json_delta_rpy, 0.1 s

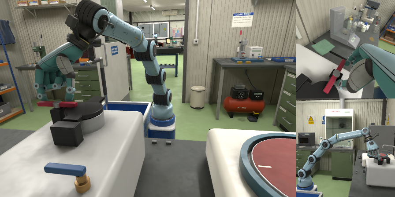R 26 -833 273, 13 -35 -93, -99 -15 -8, 32, tips 18 22 148, 17 91 149, 8 52 88, -12 48 78, -26 47 71. Camera 370 -1249 434, -17 92 -35, 99 17 -4

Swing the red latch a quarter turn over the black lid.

{"arm": {"position": {"x": -0.3, "y": 8.7, "z": 8.3}, "grip": 0.27}}
